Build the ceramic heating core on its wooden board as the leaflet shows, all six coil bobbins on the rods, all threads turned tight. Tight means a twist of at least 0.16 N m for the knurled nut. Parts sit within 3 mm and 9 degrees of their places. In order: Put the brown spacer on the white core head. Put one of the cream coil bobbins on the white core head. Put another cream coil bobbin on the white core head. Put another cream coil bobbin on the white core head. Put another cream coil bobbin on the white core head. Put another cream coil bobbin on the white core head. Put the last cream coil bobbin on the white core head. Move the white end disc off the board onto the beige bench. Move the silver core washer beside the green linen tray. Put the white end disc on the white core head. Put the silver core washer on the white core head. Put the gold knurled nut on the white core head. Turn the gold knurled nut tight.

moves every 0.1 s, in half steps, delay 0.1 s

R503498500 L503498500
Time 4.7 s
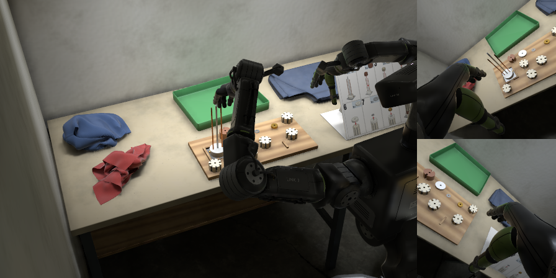C538 R587729600501600500459501591096t515488623i521606624m504606625r487607622l472604602e665700606 L511713551500600500541500409096t515512623i521394624m504394625r487393622l472396602e511695460

B501503500
B502511499
B504523497
B506534495
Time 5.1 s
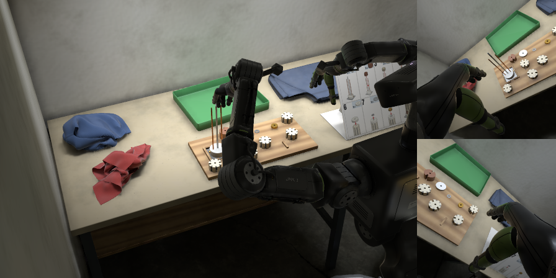C538 R584729599500600499459501591096t515488623i521606624m504606625r487607622l472604602e661700605 L508712551500600500541500409096t515512623i521394624m504394625r487393622l472396602e506696459

B508543494
B509550494
B510554493
B510556493
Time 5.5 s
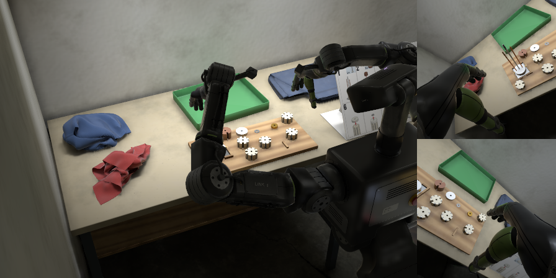C538 R564729594501600500461501592096t515488623i521606624m504606625r487607622l472604602e642700599 L486713547500600500539500408096t515512623i521394624m504394625r487393622l472396602e485696456

B510556493
B509552493
B509548494
B507541495
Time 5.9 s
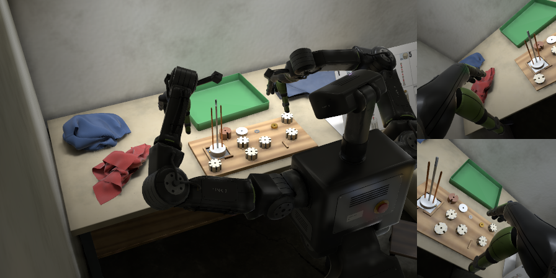C538 R543729590501600500463501593096t515488623i521606624m504606625r487607622l472604602e622700593 L465713544501600500537500407096t515512623i521394624m504394625r487393622l472396602e462695454

B505532496
B504521497
B502510499
hold
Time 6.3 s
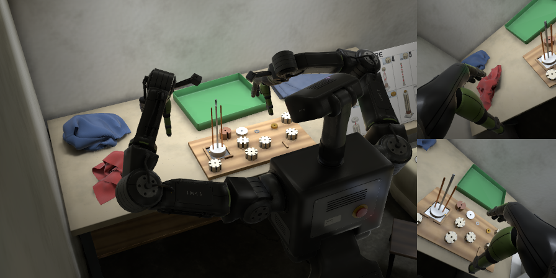C538 R534729588501600500463501593096t515488623i521606624m504606625r487607622l472604602e614700591 L455713543501600500537500407096t515512623i521394624m504394625r487393622l472396602e451695453

hold
hold
hold
hold
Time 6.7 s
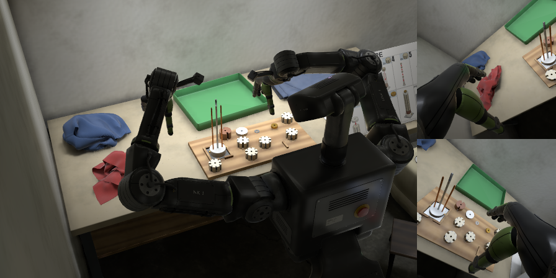C538 R535729588501600499463501593096t515488623i521606624m504606625r487607622l472604602e613700591 L456713543500600500537500407096t515512623i521394624m504394625r487393622l472396602e451695452

hold
hold
hold
hold
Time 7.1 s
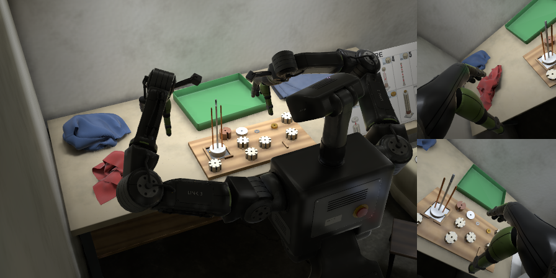C538 R534729588501600499463501593096t515488623i521606624m504606625r487607622l472604602e613700591 L456713543500600500537500407096t515512623i521394624m504394625r487393622l472396602e451695452

hold
hold
R500500497496500502500
R498502493491502506500
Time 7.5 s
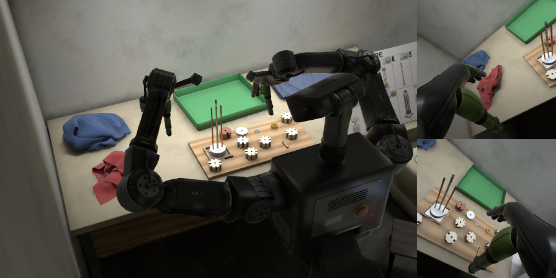C538 R534729588500600498463502593096t515488623i521606624m504606625r487607622l472604602e613700591 L456713543500600500537500407096t515512623i521394624m504394625r487393622l472396602e451695452

R497506488486504509500e507500500
R493508482481504513500e512500501
R489506477474506518500e515506503
R486504475469508522500e514510505
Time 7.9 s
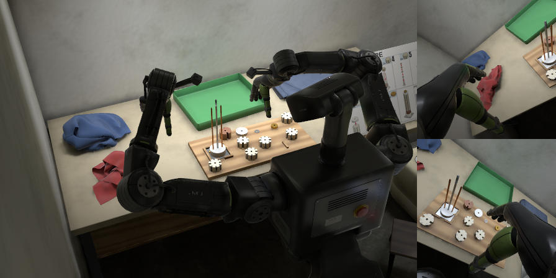C538 R532731584490598484466512593096t515488623i521606624m504606625r487607622l472604602e615701591 L456713543500600500537500407096t515512623i521394624m504394625r487393622l472396602e451695452

R485504469463510523500e518512506
R483498465457512525500e521512505
R481492461450516528500e524512505
R481482459442520529500e528514506
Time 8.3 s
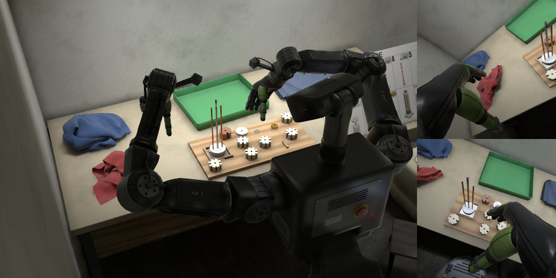C538 R527731577473588461470531590096t515488623i521606624m504606625r487607622l472604602e618703592 L456713543500600500537500407096t515512623i521394624m504394625r487393622l472396602e451695452

R481474459433524530500e528518506
R481462461428528531500e531520505
R482448467420532531500e532518504
R485432477412534529500e535520503
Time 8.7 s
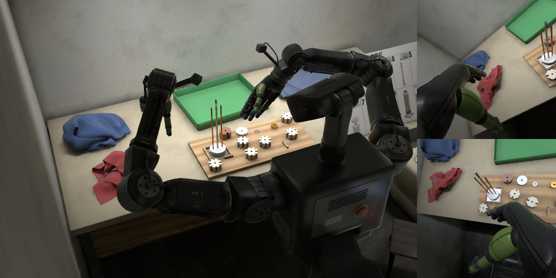C538 R520721566442544431475571566096t515488623i521606624m504606625r487607622l472604602e626707593 L456713543500600500537500407096t515512623i521394624m504394625r487393622l472396602e451695452

R487420491406536528500e535524503
R492410511397540526500e539524501
R499404532391542524500e543524499
R507400555383542524500e544524497
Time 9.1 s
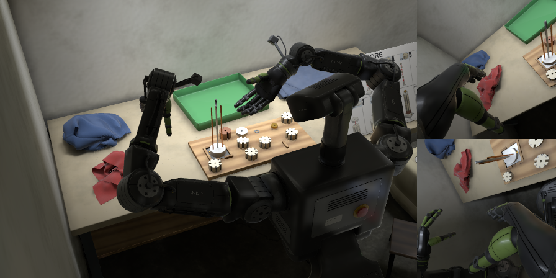C538 R517700569420480444470595509096t515488623i521606624m504606625r487607622l472604602e634712593 L456713543500600500537500407096t515512623i521394624m504394625r487393622l472396602e451696452

R515402578375540522500e542524496
R524412599370536522500e541524495
R531424614366534521500e538518493
R533444618364528520500e530512492
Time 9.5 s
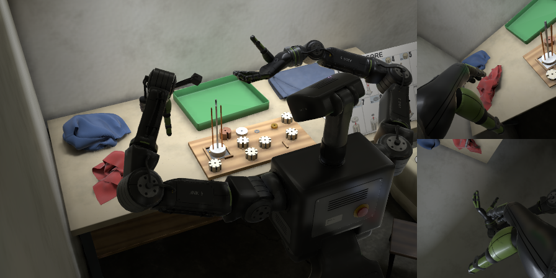C538 R521679592419442510448561440096t515488623i521606624m504606625r487607622l472604602e643716592 L456713543500600500537500407096t515512623i521394624m504394625r487393622l472396602e451696452

R531462617363522518500e522506494
R527480609365518518500
R523498601367516519500
R521516593369514520500
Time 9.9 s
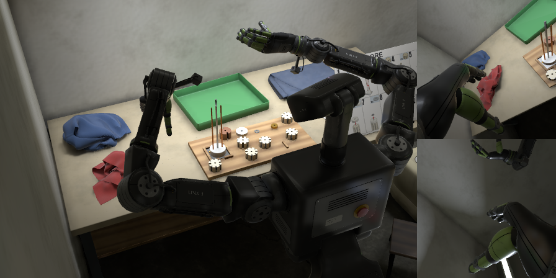C538 R527676618432475569435478427096t515488623i521606624m504606625r487607622l472604602e646715591 L456713543500600500537500407096t515512623i521394624m504394625r487393622l472396602e451696452

R523530584370514521500
R526544576369518523500e504484495
R530558564372522523500e505480494
R532568551375524525500e505482494
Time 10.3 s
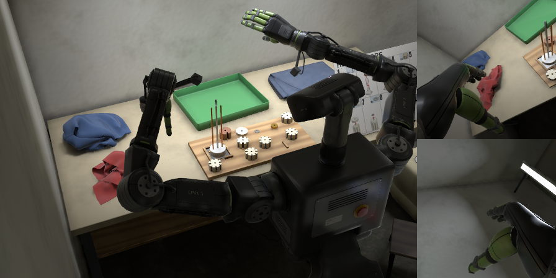C538 R532686634439530574438424479096t515488623i521606624m504606625r487607622l472604602e647713590 L456713544500600500537500407096t515512623i521394624m504394625r487393622l472396602e451696452

R533574536378528525500e505484494
R534576525385532522500e504486495
R535578510392534515500e501486496
R533574499405532508500e497488498
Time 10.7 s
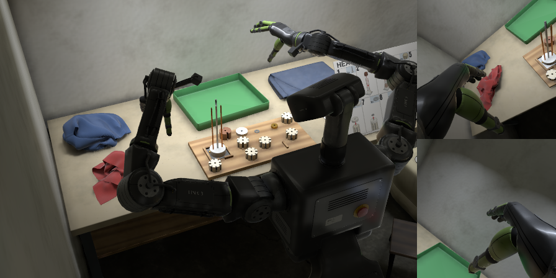C538 R540707639442575533460439568096t515488623i521606624m504606625r487607622l472604602e648709589 L456713544500600500537500407096t515512623i521394624m504394625r487393622l472396602e451696452

R527568487421522497500e493492500
R521556478439508485500
R514546471454492479500
R506534465466476475500
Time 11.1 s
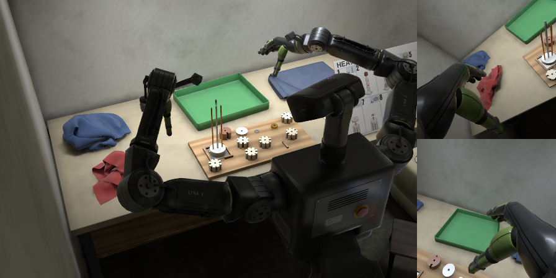C538 R544719635449586501465478591096t515488623i521606624m504606625r487607622l472604602e647708589 L456713544500600500537500407096t515512623i521394624m504394625r487393622l472396602e451696452

R501524461475466477500
R500512460482460484500
R500504460484458491500
R501500461486458495500
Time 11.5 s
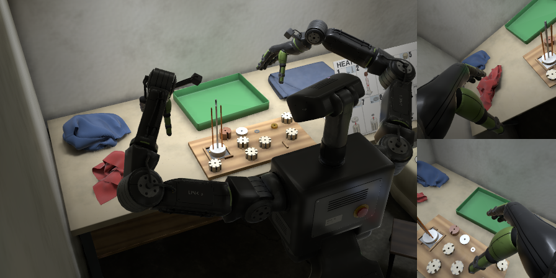C538 R544724625466590471438502578096t515488623i521606624m504606625r487607622l472604602e641710591 L456713544500600500537500407096t515512623i521394624m504394625r487393622l472396602e451696452

R500494463490460497500e485502504
R500492466492462501500e485498504
R502488467492464504500e488502503
R502488470492466507500e486506505
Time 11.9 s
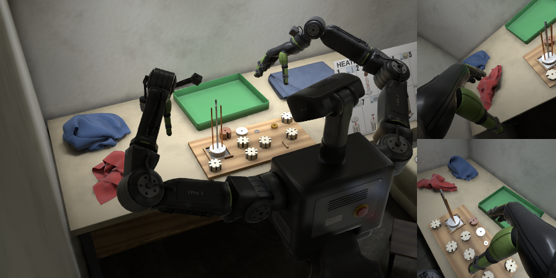C538 R544723618475587458420506560096t515488623i521606624m504606625r487607622l472604602e638710592 L456713544500600500537500407096t515512623i521394624m504394625r487393622l472396602e451696452

R503484475494470508500e486506505
R504486478494474508500e490504503
R504488481497478508500
R503488485498482506500
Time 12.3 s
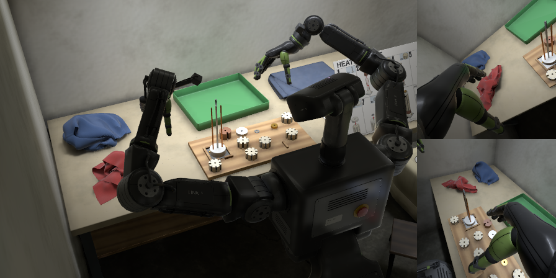C538 R545721612481584450409503541096t515488623i521606624m504606625r487607622l472604602e636711593 L456713544500600500537500407096t515512623i521394624m504394625r487393622l472396602e451696452

R504490488498486506500
R503494492498490503500
R504496495499494502500
hold
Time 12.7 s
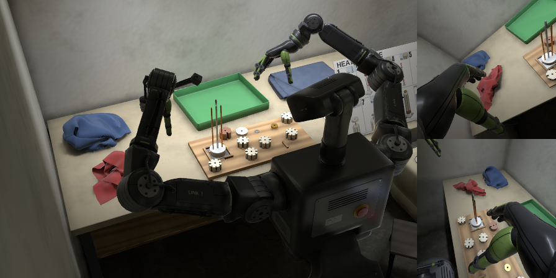C538 R545719610483583447405500531096t515488623i521606624m504606625r487607622l472604602e634712594 L456713544500600500537500407096t515512623i521394624m504394625r487393622l472396602e451696452

hold
hold
hold
R504496498
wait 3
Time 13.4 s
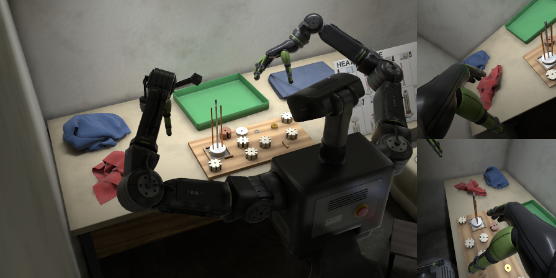C538 R545719610483583447405500531096t515488623i521606624m504606625r487607622l472604602e634712594 L456713544500600500537500407096t515512623i521394624m504394625r487393622l472396602e451696452

hold
Ri501500500r500492501l500498501
Ri502500500m501500500r500462496l502480507
Rm502500500r502437471l505448498
Ri502500500m502500500r502445450l507437471
Rr502471450l505457452
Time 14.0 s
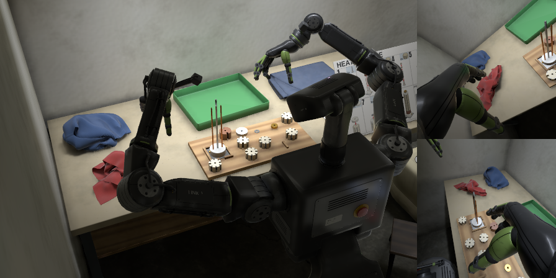C538 R545719610483583447405500531096t515488623i523606624m505606625r488555608l475568608e634712594 L456713544500600500537500407096t515512623i521394624m504394625r487393622l472396602e451696452

Rr501494471l503484462
Rl500501482
Rr501501497l500501495
R497504500t500511501i500485501m500488500l500501496
